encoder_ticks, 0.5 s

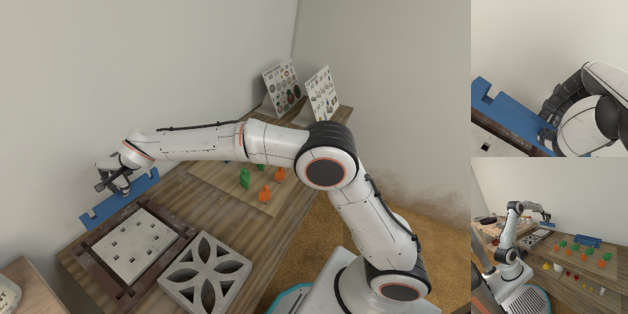R joints -25 32 74 -34 37 23, 794 309 174, 15 1 -99, 98 14 15, 8, tips 21 52 176, 32 82 178, 8 81 178, -15 61 79, -31 59 72. Torso joints 418. Base. Camera 165 440 736, 52 -58 -63, -74 -67 1
1762,2411,2890,1662,2474,2309,8,21,52,176,32,82,178,8,81,178,-15,61,79,-31,59,72,418,0,0,2048

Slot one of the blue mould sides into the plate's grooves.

1711,2508,2841,1582,2448,2442,0,25,90,160,30,63,170,7,62,169,-15,62,79,-31,59,73,418,0,0,2048
